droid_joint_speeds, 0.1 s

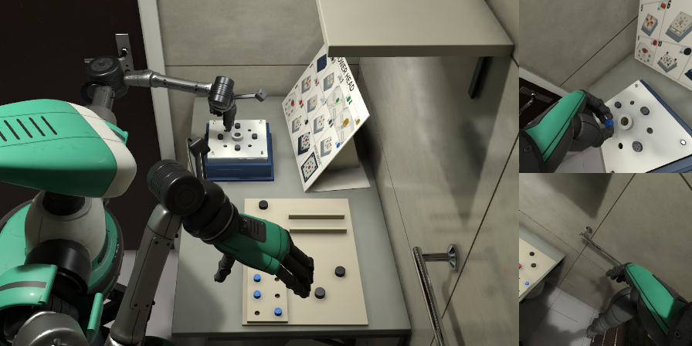R joints 137 52 -64 87 -91 116 -145, 439 -272 485, 0 0 -100, 100 0 0, 96, tips 15 -12 123, 21 106 124, 4 106 125, -13 107 122, -28 104 102. L joints 95 100 -78 123 58 -111 108, 357 518 127, -1 2 -100, 4 -100 -2, 9, tips 15 -35 124, 24 -59 125, 6 -59 125, -10 -42 56, -22 -42 51. Torso joints 205. Base. Camera 427 -762 1154, 1 72 -69, 100 -1 1

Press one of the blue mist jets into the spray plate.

[-0.01, 0.00, -0.01, -0.02, -0.01, -0.01, -0.01, 0.00, 0.000, 0.000, 0.000, 0.000, 0.000, 0.000, 0.000, 0.000, 0.000, 0.000, 0.000, 0.000, 0.000, 0.000, 0.000, -0.12, -0.05, -0.05, -0.29, -0.04, -0.06, 0.21, 1.00, 0.000, 0.000, 0.000, 0.000, 0.000, 0.000, 0.000, 0.000, 0.000, 0.000, 0.000, 0.000, 0.000, 0.000, 0.000, -0.001, 0.000, 0.000, 0.00]
